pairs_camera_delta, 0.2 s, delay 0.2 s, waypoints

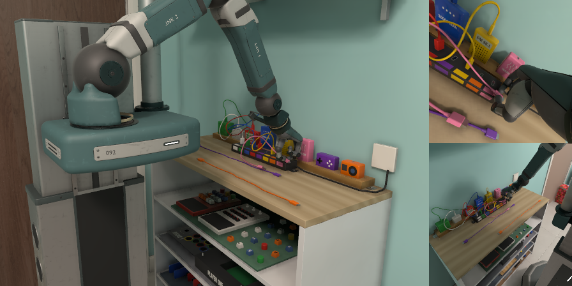R 236 62 1198, -6 94 34, 88 -11 46, 2, tips 19 34 107, 19 57 108, 7 44 67. Base. Camera 376, 1 -97 -24

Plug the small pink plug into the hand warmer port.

position x=-2 y=+4 z=+5 rotation rx=+0.1 ry=-0.1 rz=+0.0 grip=-2 thumb thumb_x=+0 thumb_y=+3 thumb_z=-1 index index_x=+0 index_y=-2 index_z=-1 middle middle_x=+0 middle_y=+1 middle_z=-1 | base forward=+0 left=+0 turn_left=+0.0
